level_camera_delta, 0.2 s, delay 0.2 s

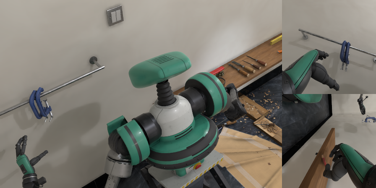R 292 1341 1392, -43 66 61, -82 -2 -57, 14, tips 17 26 107, 17 67 108, 7 44 74, -10 40 67, -21 39 60. L -576 1005 828, 20 5 98, 65 74 -18, 96, tips 15 12 123, 21 -106 124, 4 -106 125, -13 -107 122, -28 -104 102. Camera 1888, -6 66 75, 100 9 0

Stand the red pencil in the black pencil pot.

R500510500t500500500i500500500m500500500r500500500l500500500 L500500500
